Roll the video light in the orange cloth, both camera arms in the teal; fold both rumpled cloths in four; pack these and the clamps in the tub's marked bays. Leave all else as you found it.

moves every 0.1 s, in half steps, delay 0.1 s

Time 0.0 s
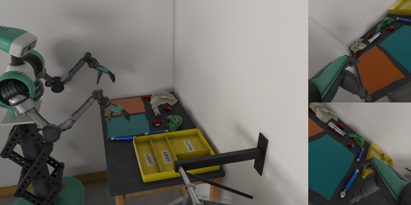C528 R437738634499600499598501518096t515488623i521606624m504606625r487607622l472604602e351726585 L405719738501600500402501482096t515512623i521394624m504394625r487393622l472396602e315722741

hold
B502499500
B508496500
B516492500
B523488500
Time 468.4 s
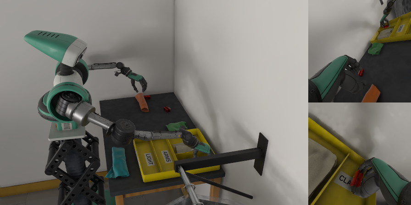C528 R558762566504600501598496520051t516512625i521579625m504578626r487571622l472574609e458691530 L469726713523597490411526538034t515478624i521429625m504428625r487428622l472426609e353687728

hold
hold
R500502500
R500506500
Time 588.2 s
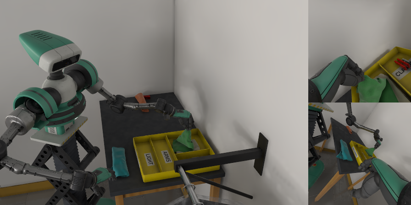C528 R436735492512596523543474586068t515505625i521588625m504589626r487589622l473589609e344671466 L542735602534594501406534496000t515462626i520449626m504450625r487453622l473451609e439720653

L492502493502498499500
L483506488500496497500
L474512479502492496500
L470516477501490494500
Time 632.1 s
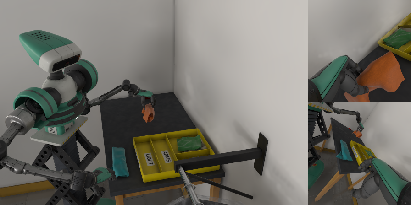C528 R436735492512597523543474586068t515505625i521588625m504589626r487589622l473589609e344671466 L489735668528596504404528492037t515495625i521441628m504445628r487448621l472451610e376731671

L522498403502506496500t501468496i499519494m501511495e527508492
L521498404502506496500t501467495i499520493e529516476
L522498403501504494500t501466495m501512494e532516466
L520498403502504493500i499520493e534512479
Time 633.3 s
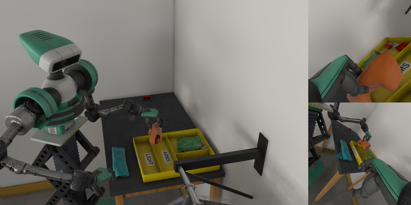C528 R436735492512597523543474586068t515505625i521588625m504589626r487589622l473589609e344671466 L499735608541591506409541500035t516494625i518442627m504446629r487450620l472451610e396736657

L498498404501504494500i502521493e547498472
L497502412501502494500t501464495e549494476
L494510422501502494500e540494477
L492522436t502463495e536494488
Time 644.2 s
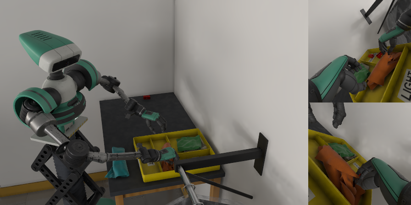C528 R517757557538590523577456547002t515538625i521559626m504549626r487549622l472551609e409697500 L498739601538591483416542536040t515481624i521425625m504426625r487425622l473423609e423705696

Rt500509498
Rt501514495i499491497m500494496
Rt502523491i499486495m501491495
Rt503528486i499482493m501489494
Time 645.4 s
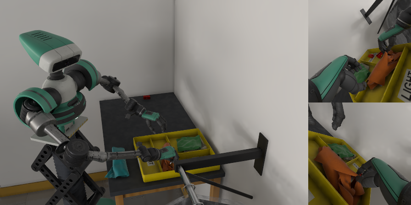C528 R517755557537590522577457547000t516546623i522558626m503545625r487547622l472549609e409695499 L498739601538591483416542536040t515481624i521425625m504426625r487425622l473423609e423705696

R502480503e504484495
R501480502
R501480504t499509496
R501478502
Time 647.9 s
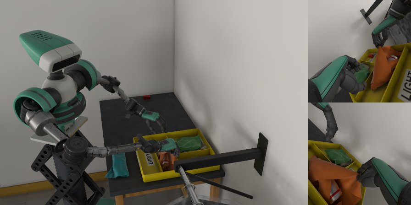C528 R518744558537590522577457547000t515550622i522558626m504544624r487547622l472549609e410691497 L498739601538591483416542536040t515481624i521425625m504426625r487425622l473423609e423705696

R516484501
R517482500
R518478501
R517476500
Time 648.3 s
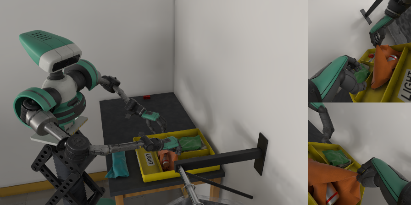C528 R521741559537590522577457547000t515550622i522558626m504544624r487547622l472549609e412689498 L498739601538591483416542536040t515481624i521425625m504426625r487425622l473423609e423705696

R516476501502498499500
R514476502503498498500
R514476502502498496500
R512476503504498495500
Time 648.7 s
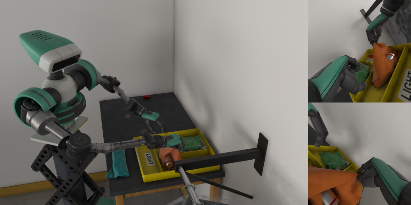C528 R524737559538589524576455547000t515550622i522558626m504544624r487547622l472549609e414688500 L498739601538591483416542536040t515481624i521425625m504426625r487425622l473423609e423705696

R512476503504498495500
R511476502504498495500e504496505
R510476503502498496500
R508478501502498496500
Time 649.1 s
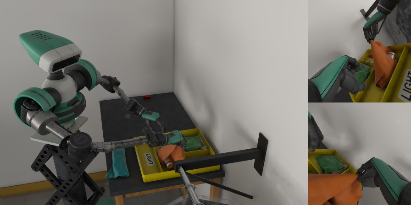C528 R527732560540588526574452548000t515550622i522558626m504544623r487547622l472549609e414688501 L498739601538591483416542536040t515481624i521425625m504426625r487425622l473423609e423705696

R505484504
R504488502502498499500
hold
R500498500502500499500t502512495i499487495m500498499
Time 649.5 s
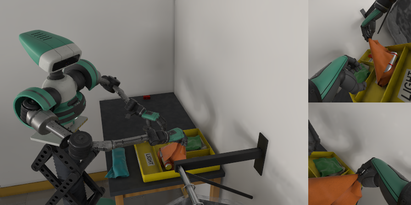C528 R528729560541587528572450548000t515550622i522558626m504544623r487547622l472549609e415688502 L498739601538591483416542536040t515481624i521425625m504426625r487425622l473423609e423705696

Rt501505498i499491497m500499500
hold
hold
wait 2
R501492502 L499498506
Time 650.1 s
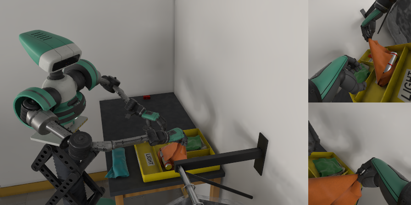C528 R528729560541586528572450548000t515549622i522558626m504544624r487547622l472549609e415688502 L498739601538591483416542536040t515481624i521425625m504426625r487425622l473423609e423705696

R501484504 L500494510
R502476509500500497500 L500492517
R500474510 L500490520
R501472512 L501490522499502498500
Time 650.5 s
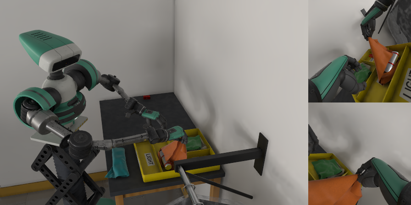C528 R528726561542586528572449548000t515549622i522558626m504544624r487547622l472549609e415687502 L498738604538591483416542536040t515481624i521425625m504426625r487425622l473423609e422703698

R501472512502500499500t501508496i498489496 L502488519
R500472510t501511495i498488496 L502490519
R500470510500500497500t502513494i498487495m500498499 L502490519502500499500
R497470510500500497500t502516493i499486495 L502490519
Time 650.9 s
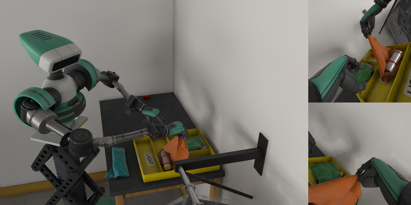C528 R528720564543586529571448547000t515549622i522558626m504543624r487547622l472549609e416684501 L498736608539591483417542536040t515481624i521425625m504426625r487425622l473423609e421698701

R496472511t503518491i499484494m501497498e502478493 L502490519
R497470510503500498500t503519491e502478493 L500492517499502498500
R497472510502500496500 L500492517498506497500
R496472511502500496500m500496498 L500492517496506495500
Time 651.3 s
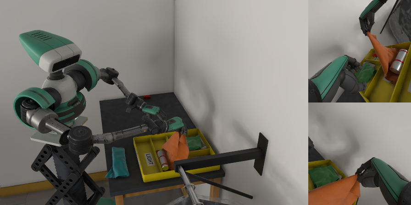C528 R528714566545584530570446547000t516549622i524558626m505543624r487547622l472549609e416680500 L499734612540590482418543537040t515481624i521425625m504426625r487425622l473423609e421693704

R496472511 L500492517498506494500
R494470512503500498500 L499492516499506496500
R496472511503500498500t502519490m500497498 L501492514499508496500
R496472511502500496500 L501492514498508497500
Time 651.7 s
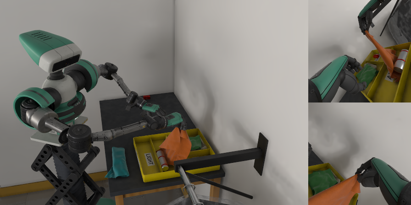C528 R527709568546583531569444546000t516549622i524558626m505543624r487547622l472549609e416677499 L499733615541589479421546540040t515481624i521425625m504426625r487425622l473423609e419685708

R494472509502500496500 L502492513498506497500
R494474509 L502492513498506497500
R493478508502498499500 L501494512499506496500
R495482506502498499500 L500496507499504496500
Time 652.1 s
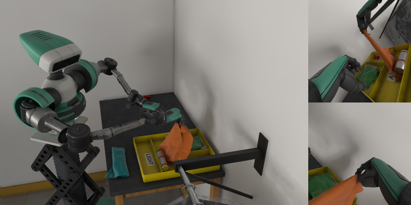C528 R526703570548582532568442545000t516550622i524558626m504543623r487547622l472549609e416676498 L499732617543587476424549543040t515481624i521425625m504426625r487425622l473423609e419678710

R496486505502500499500 L501498504499502498500
L500498503
R498496501
hold
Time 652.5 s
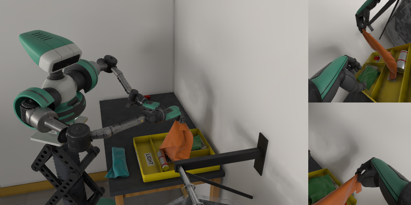C528 R526701571549581532568442545000t516550622i524558626m504543623r487547622l472549609e416675498 L499731618543587474425550544040t515481624i521425625m504426625r487425622l473423609e419674710

L500500500
hold
hold
hold
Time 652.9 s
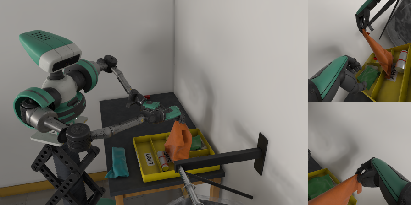C528 R526701571549581532568442545000t516550622i524558626m504543623r487547622l472549609e416675498 L499731618543587475425550544040t515481624i521425625m504426625r487425622l473423609e419673710

hold
hold
hold
hold
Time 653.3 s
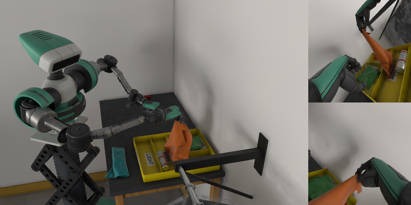C528 R526701571549581532568442545000t516550622i524558626m504543623r487547622l472549609e416675498 L500731618543587475425550544040t515481624i521425625m504426625r487425622l473423609e419673710

hold
hold
R494484502
R486468505500502500500
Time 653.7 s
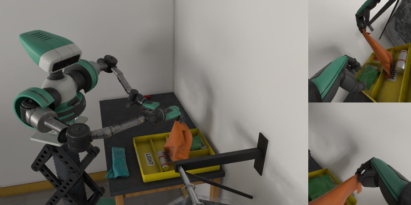C528 R526701571548581532568442545000t516550622i524558626m504543623r487547622l472549609e416675498 L500731618543587475425550544040t515481624i521425625m504426625r487425622l473423609e419673710

R482450506
R479442508500504500500t502515493i497486494m501498499e496476488
R479434508498504501500t501508497i497490496m501500500
R480436510498504501500t500505498i497491497
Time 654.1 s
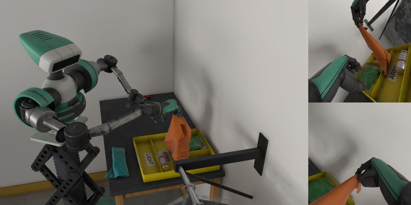C528 R522691572549581531569442543000t516550622i523558626m505543624r487547622l472549609e415672496 L500731618543587475425550544040t515481624i521425625m504426625r487425622l473423609e419673710

R483436510498504501500m499500500
R483436508500504500500
R485434506500506500500
R485434506500506500500
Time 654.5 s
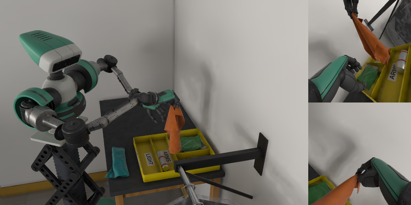C528 R519678574550582529570442542000t515550622i522558626m504544624r487547622l472549609e415667495 L500731618543587475425550544040t515481624i521425625m504426625r487425622l473423609e419673710

R488434507500506500500
R489436508500504500500e500464503
R492448506500504500500
R494462505
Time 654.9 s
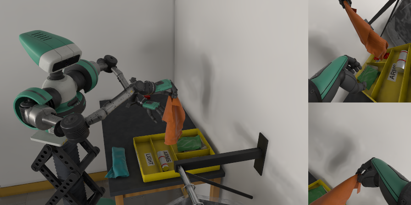C528 R516665575551582527572442539000t515550622i522559626m504544624r487547622l472549609e415661495 L500731618543587475425550544040t515481624i521425625m504426625r487425622l473423609e419673710

R497484502500502500500
R500492500
hold
hold
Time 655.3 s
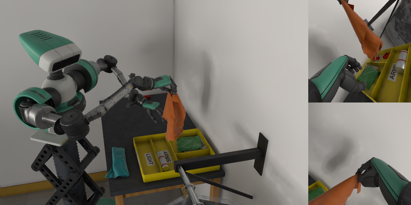C528 R516662576551582527572442538000t515550622i522559626m504544624r487547622l472549609e415659496 L500731618543587475425550544040t515481624i521425625m504426625r487425622l473423609e419674710

hold
hold
hold
Le487524502
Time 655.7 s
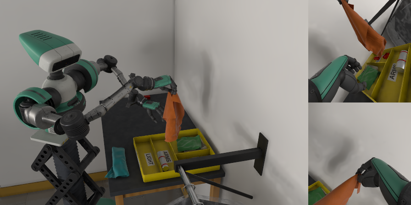C528 R516662576551582527572442538000t515550622i522559626m504544624r487547622l472549609e415659496 L499731618543587475425550544040t515481624i521425625m504426625r487425622l473423609e419674710

Le472550503
L498502501e464568499
L498500501e461570494
Le460572490
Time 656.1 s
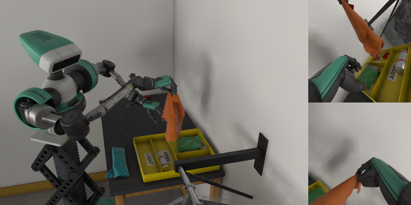C528 R516662576551582527572442538000t515550622i522559626m504544624r487547622l472549609e415659496 L500731618543587475425550544040t515481624i521425625m504426625r487425622l473423609e415682711

L498500501e460574483
Le460576477
L500500500e460576470
L499502498e462576463
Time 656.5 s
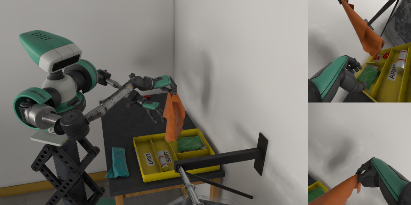C528 R516662576551582527572442538000t515550622i522559626m504544624r487547622l472549609e415659496 L500731618543586474426550544040t515481624i521425625m504426625r487425622l473423609e407696708

Le462578456
L497502500501500502500e460578447
Le462576439
L499500498500502500500e472556449
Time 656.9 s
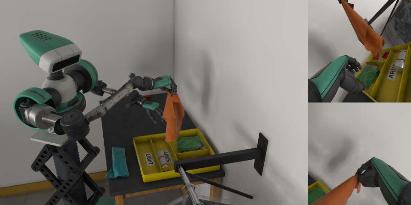C528 R516662576551582527572442538000t515550622i522559626m504544624r487547622l472549609e415659496 L500731618543586475425550544040t515481624i521425625m504426625r487425622l473423609e399712699

Le485528474
hold
hold
hold
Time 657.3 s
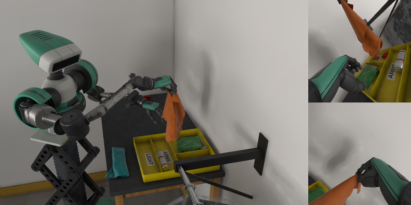C528 R516662575551582527572442538000t515550622i522559626m504544624r487547622l472549609e415659496 L500731618543586474426550544040t515481624i521425625m504426625r487425622l473423609e396719692

hold
hold
hold
hold
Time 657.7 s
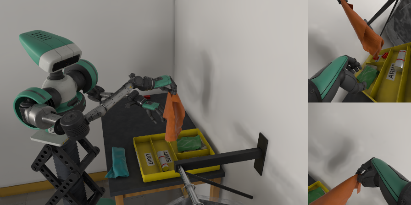C528 R516662576551582527572442538000t515550622i522559626m504544624r487547622l472549609e415659496 L500731618543586474426550544040t515481624i521425625m504426625r487425622l473423609e396719692

hold
hold
hold
hold
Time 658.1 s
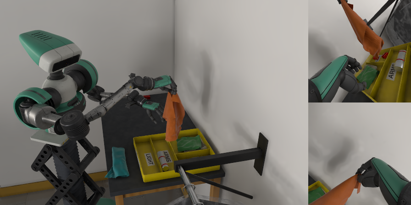C528 R516662576551582527572442538000t515550622i522559626m504544624r487547622l472549609e415659496 L500731618543586474426550544040t515481624i521425625m504426625r487425622l473423609e396719692

hold
hold
hold
hold
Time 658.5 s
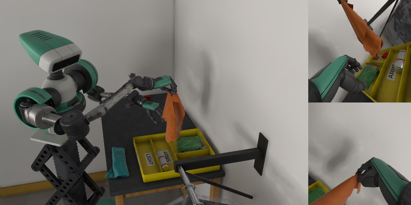C528 R516662576551582527572442538000t515550622i522559626m504544624r487547622l472549609e415659496 L500731618543586474426550544040t515481624i521425625m504426625r487425622l473423609e396719692

hold
hold
hold
hold
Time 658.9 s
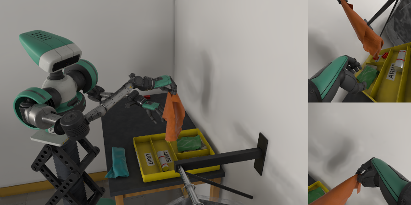C528 R516662576551582527572442538000t515550622i522559626m504544624r487547622l472549609e415659496 L500731618543586474426550544040t515481624i521425625m504426625r487425622l473423609e396719692

hold
hold
hold
hold
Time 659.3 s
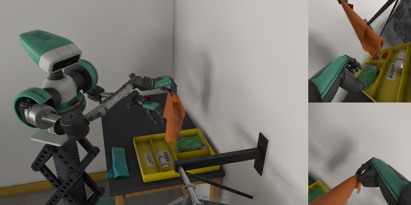C528 R516662576551582527572442538000t515550622i522559626m504544624r487547622l472549609e415659496 L500731618543586474426550544040t515481624i521425625m504426625r487425622l473423609e396719692

hold
hold
hold
hold
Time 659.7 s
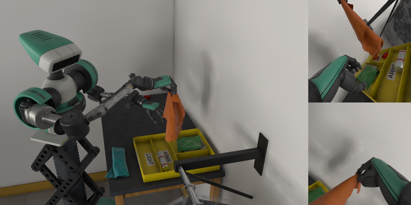C528 R516662576551582527572442538000t515550622i522559626m504544624r487547622l472549609e415659496 L500731618543586474426550544040t515481624i521425625m504426625r487425622l473423609e396719692

hold
hold
hold
hold
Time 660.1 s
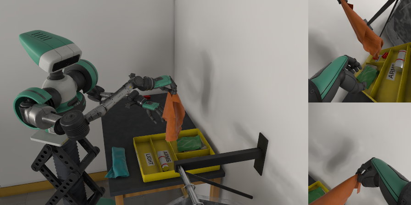C528 R516662576551582527572442538000t515550622i522559626m504544624r487547622l472549609e415659496 L500731618543586474426550544040t515481624i521425625m504426625r487425622l473423609e396719692

hold
hold
B500500501
B498504508
B495511520
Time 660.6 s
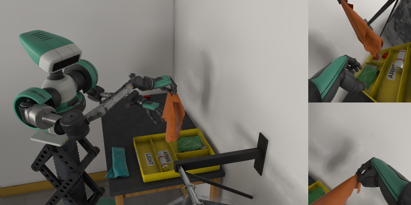C528 R516662576551582527572442538000t515550622i522559626m504544624r487547622l472549609e415659496 L500731619543586474426550544040t515481624i521425625m504426625r487425622l473423609e396719692

R498500504 B492519536
B489526550
L498500511 B485532562
B483537570
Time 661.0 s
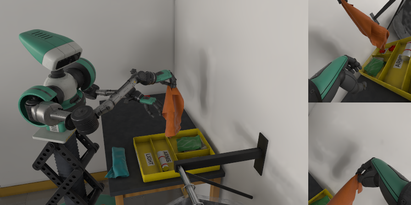C528 R516662600548581533567442546000t515550622i522558626m504544624r487547622l472549609e423659507 L495731641546586480421550536040t515481624i521425625m504426625r487425622l473423609e386719701

B481539576
B481540578
B481539576
B483536571
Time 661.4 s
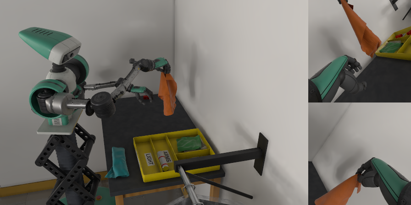C528 R508662650540582542556442559000t515550622i522558626m504544624r487547622l472549609e437659537 L479731685549586489416550518040t515481624i521425625m504426625r487425622l473423609e360719720

B484532563
B487527553
L501498494 B491520540
B495512525
